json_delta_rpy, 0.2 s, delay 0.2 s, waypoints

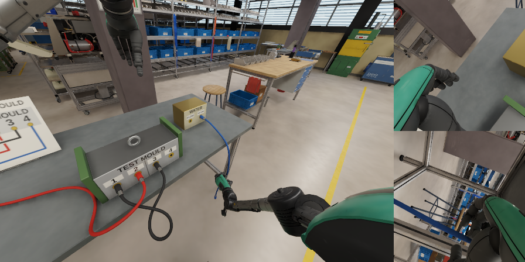R 513 -400 557, 52 -77 -37, 83 56 2, 18, tips 17 23 106, 17 70 107, 6 43 74, -10 40 66, -21 39 59. L 613 -20 1209, 0 0 -100, -100 0 0, 96, tips 15 12 123, 21 -106 124, 4 -106 125, -13 -107 122, -28 -104 102. Base. Camera 137 -31 1313, 73 -29 -62, -34 -94 4

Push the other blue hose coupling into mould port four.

{"right": {"position": {"x": 3.5, "y": -6.9, "z": 27.8}, "rotation": {"roll": -14.7, "pitch": -8.4, "yaw": 11.5}, "grip": 0.20, "thumb": {"thumb_x": -0.3, "thumb_y": -0.6, "thumb_z": 1.2}, "index": {"index_x": 0.4, "index_y": -0.1, "index_z": 0.0}, "middle": {"middle_x": 0.0, "middle_y": -0.3, "middle_z": -0.5}, "ring": {"ring_x": -0.1, "ring_y": 0.1, "ring_z": -0.5}, "little": {"little_x": 0.4, "little_y": 0.1, "little_z": -0.3}}, "left": {"position": {"x": -0.4, "y": -0.1, "z": 0.2}}, "base": {"forward": 0.0, "left": -0.4, "turn_left": 0.0}}
